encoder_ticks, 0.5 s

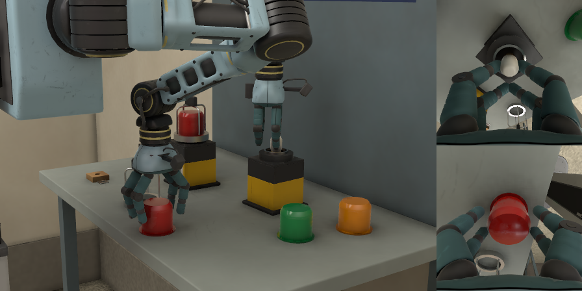R joints 91 14 -122 126 -110 64 112, 247 -26 42, 0 0 -100, -100 -9 0, 68, tips 19 -43 131, 19 42 131, -19 42 131, -19 -42 131. L joints 88 6 -97 67 -89 83 -68, 520 -13 145, 0 0 -100, -63 -77 0, 18, tips 19 17 131, 19 -17 131, -19 -5 127, -19 5 127. Torso joints 779. Base. Camera -269 -1104 453, 51 83 -23, 85 -52 0
3078,2208,655,3485,793,2776,3317,68,19,-43,131,19,42,131,-19,42,131,-19,-42,131,3051,2116,944,2807,1035,2989,1269,18,19,17,131,19,-17,131,-19,-5,127,-19,5,127,779,0,0,2048

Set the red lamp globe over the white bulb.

3078,2207,656,3484,794,2777,3317,69,19,-43,131,19,43,131,-19,42,131,-19,-42,131,3047,2113,949,2773,1034,2993,798,3,19,-4,121,19,12,115,-19,11,117,-19,-11,117,779,0,0,2048
